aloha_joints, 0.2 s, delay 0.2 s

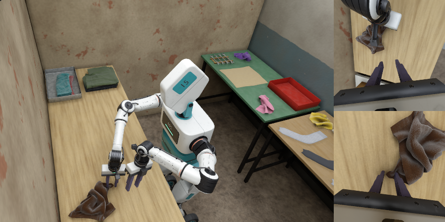R joints 101 -7 -115 63 -73 71 -9, 521 60 815, 11 -3 -99, 96 -26 12, 36. L joints 132 47 -114 112 105 -84 -18, 456 223 1002, 24 5 -97, -94 -22 -25, 44. Torso joints 280. Base. Camera 717 876 2134, -39 -64 -66, -89 43 11
[2.311, 0.821, -1.983, 1.950, 1.840, -1.464, -0.312, 0.35, 1.771, -0.129, -2.015, 1.101, -1.282, 1.239, -0.149, 0.28, 0.280, 0.000, 0.000, 0.000]

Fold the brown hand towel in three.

[2.311, 0.820, -1.983, 1.948, 1.840, -1.465, -0.313, 0.35, 1.763, -0.135, -2.019, 1.079, -1.286, 1.240, -0.163, 0.16, 0.280, 0.000, 0.000, 0.000]
